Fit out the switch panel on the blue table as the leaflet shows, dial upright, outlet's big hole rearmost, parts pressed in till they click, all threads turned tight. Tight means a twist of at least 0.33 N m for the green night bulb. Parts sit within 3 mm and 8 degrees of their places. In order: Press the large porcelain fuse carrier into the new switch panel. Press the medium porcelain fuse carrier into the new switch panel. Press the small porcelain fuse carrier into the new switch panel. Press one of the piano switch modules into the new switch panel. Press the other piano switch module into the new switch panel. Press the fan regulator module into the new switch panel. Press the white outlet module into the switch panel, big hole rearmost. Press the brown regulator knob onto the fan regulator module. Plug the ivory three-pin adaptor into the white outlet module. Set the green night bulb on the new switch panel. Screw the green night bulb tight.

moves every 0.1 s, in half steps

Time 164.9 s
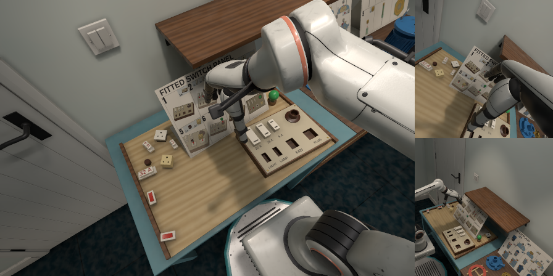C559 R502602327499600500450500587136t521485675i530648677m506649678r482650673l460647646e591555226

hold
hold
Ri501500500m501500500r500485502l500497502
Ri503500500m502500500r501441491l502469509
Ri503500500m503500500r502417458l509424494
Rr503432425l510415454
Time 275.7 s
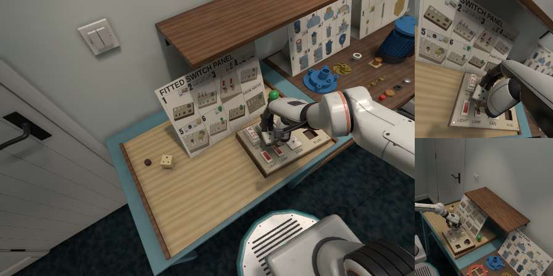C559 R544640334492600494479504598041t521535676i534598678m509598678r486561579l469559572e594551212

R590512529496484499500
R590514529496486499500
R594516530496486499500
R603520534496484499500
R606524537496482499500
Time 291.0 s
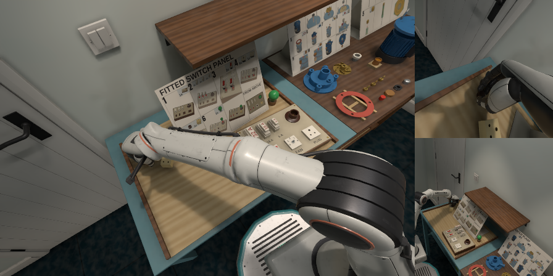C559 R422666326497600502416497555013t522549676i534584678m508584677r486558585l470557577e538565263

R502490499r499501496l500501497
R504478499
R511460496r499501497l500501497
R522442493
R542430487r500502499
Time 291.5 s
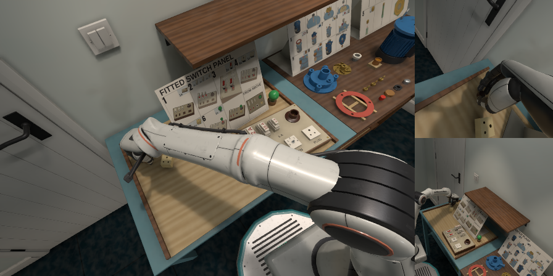C559 R424659325497600502417497555013t522549676i534583678m508584677r486559580l469559573e542562261

R567424485
R592428485
R610442485r499502499
R620460489
R627474493
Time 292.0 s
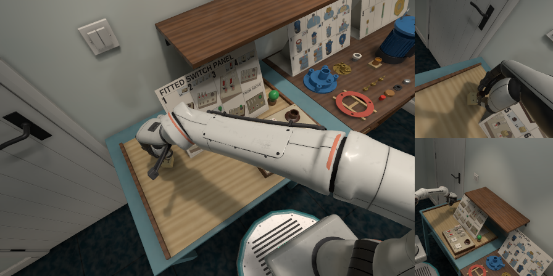C559 R449642321496600502417495555013t522549676i534583678m508584677r485561579l469559572e564551250

R628484497
R628490499
R629494501
R629496503
R628498505
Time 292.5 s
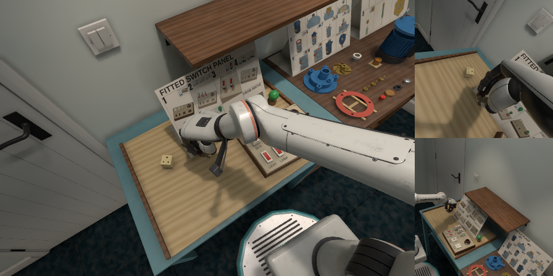C559 R483640321495600503417495555013t522549676i534583678m508584677r485561579l469559572e586547235

R630500508
R629500512
R628502514t502530488
R628502515
R627502517
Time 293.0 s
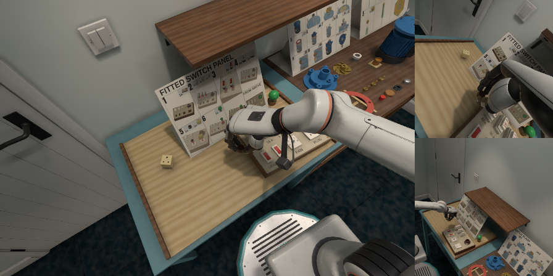C559 R514640323495600503417495555013t521549676i534583678m508584678r485561579l469559572e593550218

R628502522
R626504523497500495500
R625506527
R622510533
R611516536
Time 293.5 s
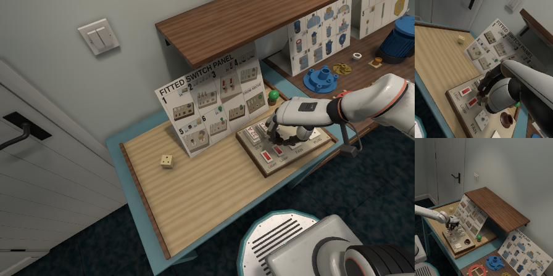C559 R551641330495600503416494555013t521549676i534583678m508584678r485561579l469559572e584550215

R590524535
R563530529
R532532520
R514528511
R503516505
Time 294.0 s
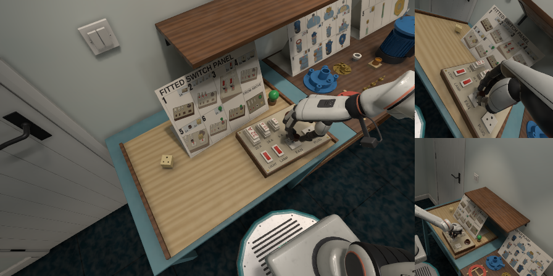C559 R566647336496600502416496555013t521549676i534583678m508584678r485561579l469559572e583548227

R500508500
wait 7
R500500500
hold
hold
R500502500
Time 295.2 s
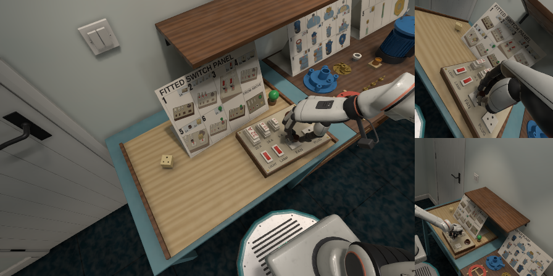C559 R566649336497600502416497555013t521549676i534583678m508584678r485561579l469559572e583548227

R498506501
R498508500
R500508500
R502508500
R500508500t501529489i496483494
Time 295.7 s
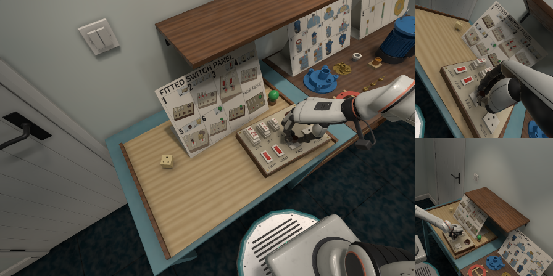C559 R566651336497600502416497555013t521549676i534583678m508584678r485561579l469559572e583548228

R500508498
R500510500
R502512500
hold
hold
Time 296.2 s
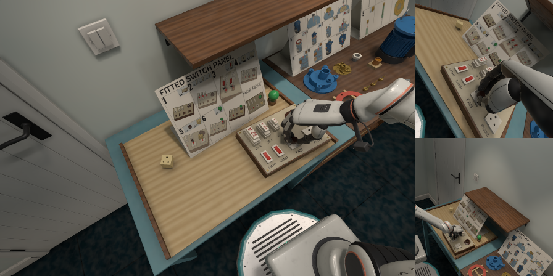C559 R566653336497600502416497555013t520549676i533583678m508584678r485561579l469559572e583548229

hold
R500508500
R500516500
R500516500
R502516500
R501520502
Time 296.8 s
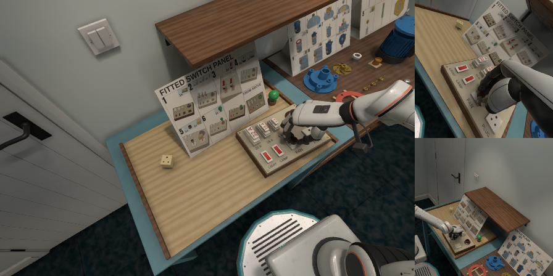C559 R565654336497600502416496555014t520548676i533583678m508584677r485561579l469559572e583547229

R501524502t504531488i497485494
hold
R502522500
hold
hold
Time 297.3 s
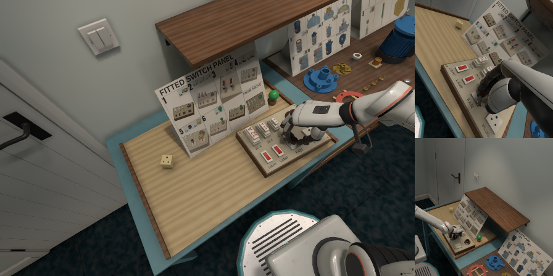C559 R566654336497600502416496555014t521548676i533583677m508583677r485561579l469559572e583547230

R502512500
R502502500t503524492i498489496m500489496
R502502500t501508498i499496499m500496499
R501500502t500499500i500501500m500500499l500500501
Rt500498500i500501500m500501499l500500501
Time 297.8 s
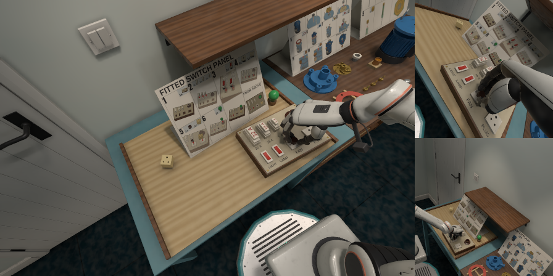C559 R566654336497600502416497555016t521547676i534584678m508584678r485561579l469559572e583548229

Rt500498500i500501500m500502500l501500500
Rt500498500i500502500m500502500l501500500
R500498500t499497500i499503500m500503500
R500488498
R499476498t500499500
R492470490i500502500m500501500r501497504l501497504
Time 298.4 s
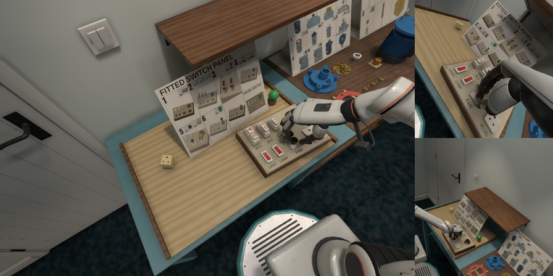C559 R566651336497600502416497555024t521542676i533588678m508588677r485561579l469559572e583548228

R480470481t500498500i501505500m501504501r501498504l500498504
R459478466t500492500i501510500m501510501r501497509l500498508
R436488458t500489500i500511500m501512500r500499506l501499505
R412494455i500508500m500509500
R399496456m500504500r499500503l501500502
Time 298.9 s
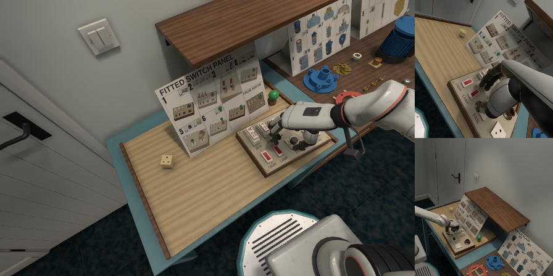C559 R552646327498600502416497555047t521532676i533600678m509601678r486558589l469556580e585550215

R392498460l500500502
R389500464r500500503l500500503
R388500470r500500503
R391498473l501500502
R408498481501508504500r500499502
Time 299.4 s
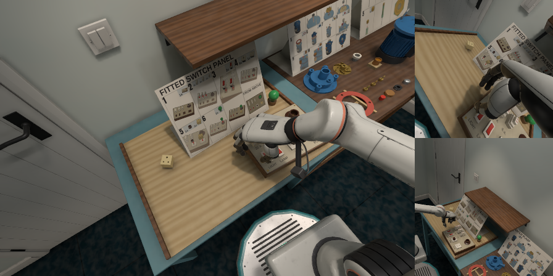C559 R522646318499600501416499555049t521531676i534601678m509602678r486558593l469556584e594550215

R427498485501518504500
R437500487501522504500
R438498492501522504500
R442498495501522502500
R448498496501522502500
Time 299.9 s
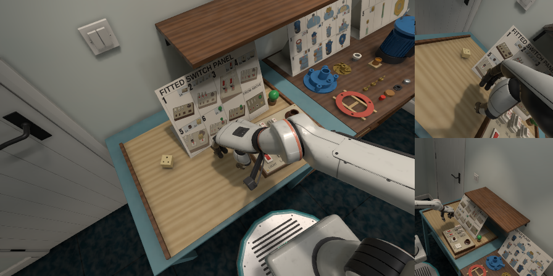C559 R504646316499600501429498570049t521531676i534601678m509602678r486557594l470556585e597549223

R448500494501522502500
R448498496501522502500
R443500497500526502500
R438502500500530502500
R434502501500532500500
